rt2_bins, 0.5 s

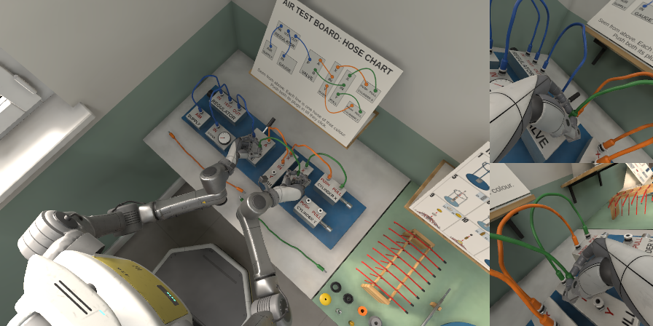R 672 -80 810, 77 32 -55, 35 -94 -5, 0, tips 19 45 122, 18 68 123, 7 49 67, -11 46 60. L 668 83 821, 68 -60 -43, -63 -77 8, 0, tips 18 -43 122, 18 -67 123, 7 -49 67, -11 -47 60. Base. Camera 329 -218 2036, 20 24 -95, 61 -79 -7

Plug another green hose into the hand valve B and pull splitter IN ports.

0 128 128 119 128 121 128 255 128 128 128 128 128 128 128 128 128 128 128 128 128 129 120 134 130 128 254 128 128 128 128 128 128 128 128 128 128 128 128 128 128 128
